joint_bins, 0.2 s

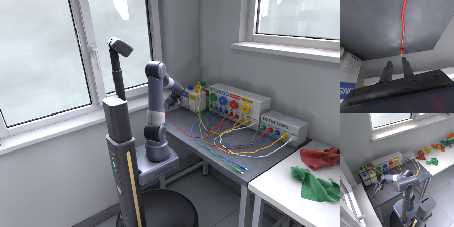R joints -25 15 107 45 48 -97, 375 277 85, 5 60 -80, -99 -4 -9, 28. Torso joints 369. Base. Camera -585 -1111 812, 51 75 -42, 81 -59 -6

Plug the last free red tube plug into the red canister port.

127 125 147 160 111 123 65 128 128 128 128
